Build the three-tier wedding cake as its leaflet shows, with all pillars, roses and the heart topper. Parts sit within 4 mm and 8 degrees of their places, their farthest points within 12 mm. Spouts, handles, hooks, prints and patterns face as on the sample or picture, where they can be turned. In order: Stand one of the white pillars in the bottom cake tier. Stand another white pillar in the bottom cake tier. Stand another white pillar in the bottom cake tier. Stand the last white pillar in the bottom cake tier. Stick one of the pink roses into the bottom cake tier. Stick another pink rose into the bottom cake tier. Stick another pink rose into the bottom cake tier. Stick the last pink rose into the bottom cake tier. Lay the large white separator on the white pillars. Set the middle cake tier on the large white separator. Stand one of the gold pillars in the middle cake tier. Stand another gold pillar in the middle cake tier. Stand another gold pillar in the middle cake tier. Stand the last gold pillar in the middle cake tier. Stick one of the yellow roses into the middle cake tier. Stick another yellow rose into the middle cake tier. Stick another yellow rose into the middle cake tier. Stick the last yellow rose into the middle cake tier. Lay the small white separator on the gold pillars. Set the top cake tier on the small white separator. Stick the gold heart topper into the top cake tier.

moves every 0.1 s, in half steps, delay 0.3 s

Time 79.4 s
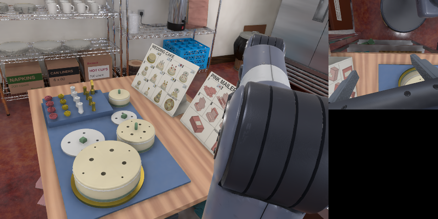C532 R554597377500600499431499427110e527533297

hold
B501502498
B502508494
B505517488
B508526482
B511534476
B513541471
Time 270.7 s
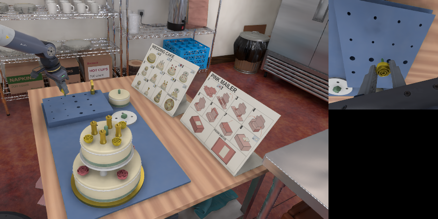C532 R390651517516597521421500561027e346545438

R544474434499540498500
R544476434500538500500
R543476433500538500500
R543474433500538500500
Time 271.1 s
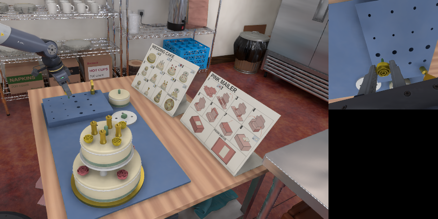C532 R400645503521597515442500582027e346541430

R543474433498538501500
R543474433500538500500
R541476434500538500500
R541476434500538500500
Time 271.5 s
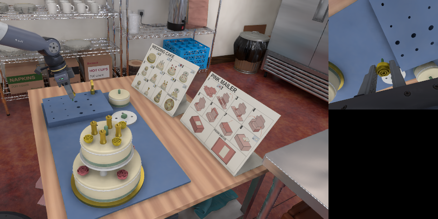C532 R410640489525597508468500595027e346539423

R542474435500540500500
R543476433500540500500
R542476431500538500500
R540476432500538500500
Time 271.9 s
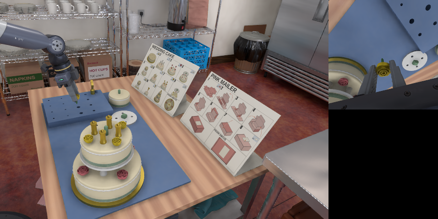C532 R419634475526597501497500600027e347538418

R540474432499538498500
R541474434499538498500
R543476433500540500500
R543476433500540500500
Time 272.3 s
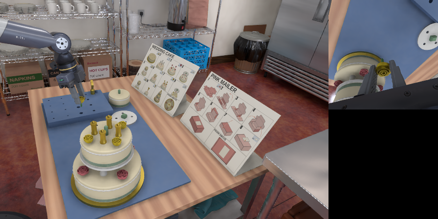C532 R428628461525597493527500596027e349537414

R540476432500538500500
R544474426500534500500
R549474421500530500500
R545482427500522500500
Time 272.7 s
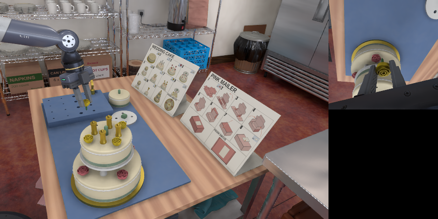C532 R437623447522597486554500584027e352538412

R536494441498512501500
R524508462
R512516479
R504512489
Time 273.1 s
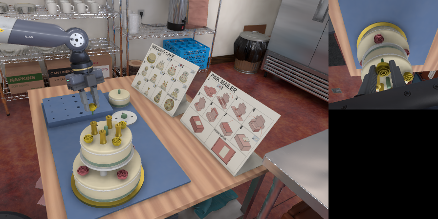C532 R447617432518597482572500570027e358539409

hold
hold
hold
hold
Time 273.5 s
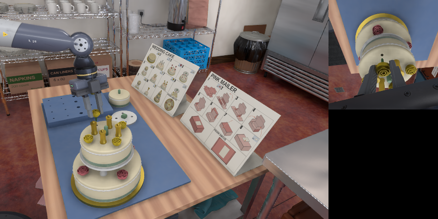C532 R451619426517597481573501568027e361541408

hold
R500504496
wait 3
R497510495
R499520494
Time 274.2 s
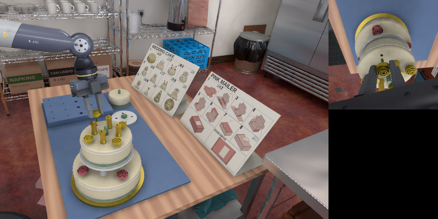C532 R451619426518597481573501569027e361541408

R499526494
R500526496
R498524496
R498524496
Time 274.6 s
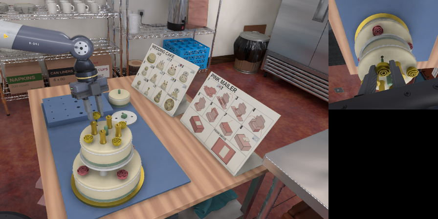C532 R451622426518597481573501569027e361541408

R498528496
R498530496
R498522496
hold
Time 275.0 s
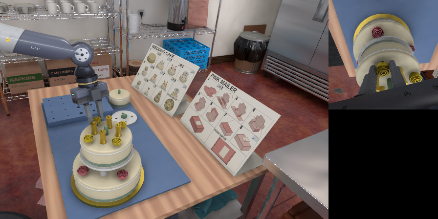C532 R451627426518596481573500569027e362541409

R498510496
R498504496
hold
R498504496502500499500
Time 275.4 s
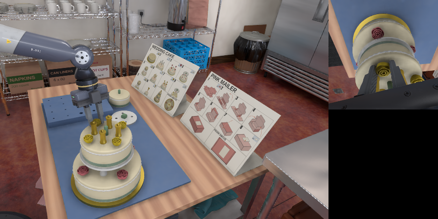C532 R451628426518596480573500569027e363542409

hold
hold
R498504496501500502511
hold
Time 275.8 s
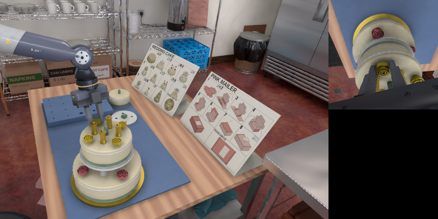C532 R451628426518596481573500569027e363542409

hold
R500500496
R500496496
R500482496
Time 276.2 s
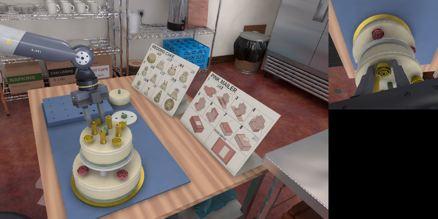C532 R451629426518597481573500569038e363542409

R499464498
R500454504
R502456517500498500500
R505478542500488500500
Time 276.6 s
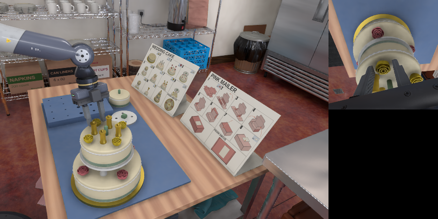C532 R451626426518597481573500569038e363542409

R507504565499478498500
R509520569499470498500
R508524558499464498500
R509528551499462498500
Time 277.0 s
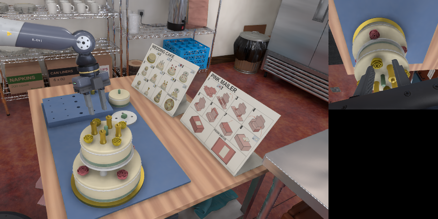C532 R452619433519596482568500573038e362541410

R506528550499462498500
R507530552502462499500
R507528552502462499500
R507528552501460497500
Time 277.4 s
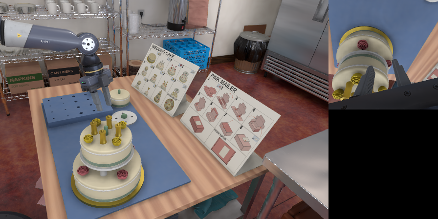C532 R454624447524596486547501588038e364543415

R506530550499460498500
R506528548499462498500
R507528552501462497500
R506528550501462497500
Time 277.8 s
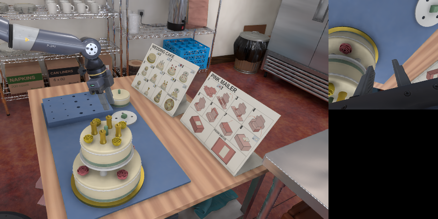C532 R456630459528596494519500598038e367546419

R505530551501462497500
R505528551501462497500
R505528551502462499500
R505530551502462499500
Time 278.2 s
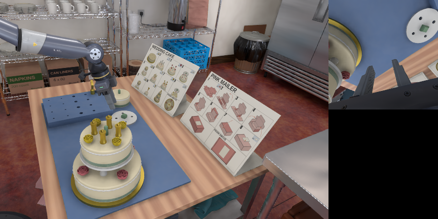C532 R458636471530595502490501600038e370549424

R505530551501462497500
R504530549501462497500
R504528549502462499500
R504530549502462499500
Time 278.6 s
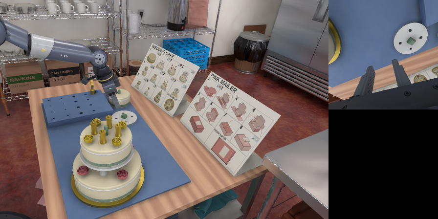C532 R459643483529595511462501593038e374554428

R502534546502462499500
R502536546504462498500
R502538546504462498500
R503544547501462497500
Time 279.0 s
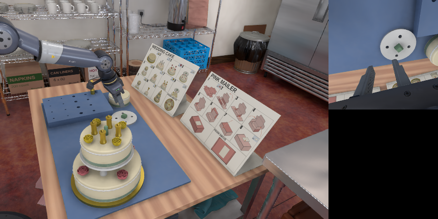C532 R460649495525595520437500578038e378560434

R503552547501466497500
R501558539502478499500
R500554529502488499500
R500544513
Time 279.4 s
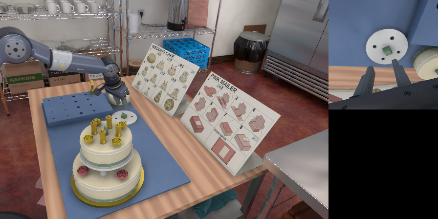C532 R462658506519594527418501557038e384568439

R497530504
hold
R498502496
hold
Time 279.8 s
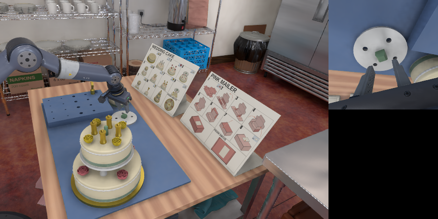C532 R462669512517594529413501550038e388578444

hold
R499502494501496502500
R501502493501494502500
R499504494500492500500
R497508495500492500500
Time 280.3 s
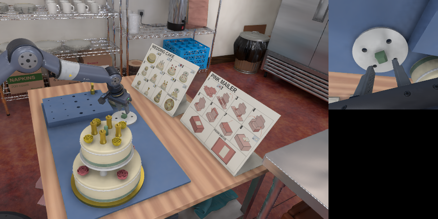C532 R462670512517594529413500550038e388579444

R497522495500494500500
R498534496
R496532497
R496522497
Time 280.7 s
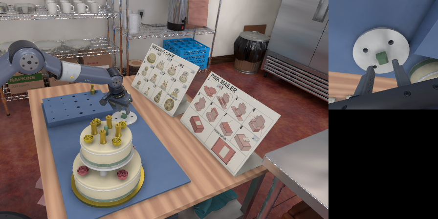C532 R463671512515594530411500545038e389580444

R497512495
hold
hold
R496498497500500500462
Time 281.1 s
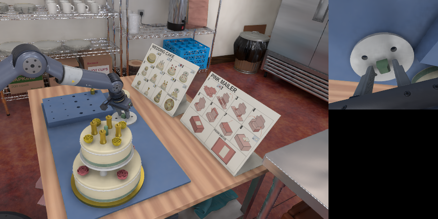C532 R463677512515594530410500544038e390583445

hold
hold
hold
hold
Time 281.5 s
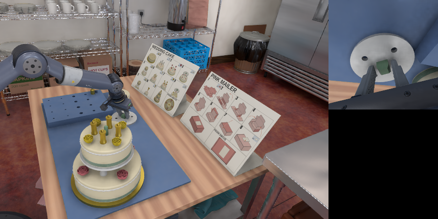C532 R463677512515594530410500544029e391583445

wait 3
R497482495
R497460495
R497432493
R497412490
